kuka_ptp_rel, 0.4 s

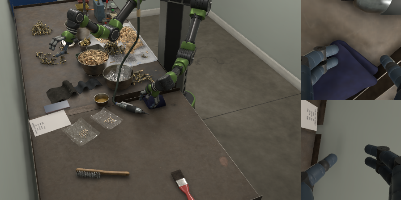R joints 14 52 83 0 -108 0, 826 -408 355, 89 -22 -39, 38 -9 92, 45, tips 0 -32 145, 12 31 146, -12 31 146. L joints 1 36 64 53 -101 94, 666 112 29, -2 -20 -98, -10 -97 20, 70, tips 0 59 145, 12 -29 146, -12 -29 146. Torso joints 511. Camera 2031 684 1286, -71 -29 -64, -40 92 2

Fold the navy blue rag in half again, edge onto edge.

R: PTP_REL {A1 -0.02, A2 0.09, A3 -0.26, A4 -0.02, A5 0.12, A6 0.01}
R: GRIP(45.7)
L: PTP_REL {A1 -0.02, A2 0.02, A3 -0.62, A4 -0.08, A5 0.35, A6 -0.43}
L: GRIP(71.0)
